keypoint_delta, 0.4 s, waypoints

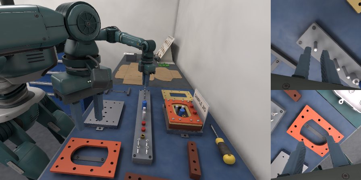R -100 214 273, 0 100 0, -66 0 -75, 40. L 71 318 753, 0 100 1, 43 1 -90, 19. Base. Camera 1202, 2 43 90, 100 -4 0

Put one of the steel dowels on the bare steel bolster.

L499528501 B500500500
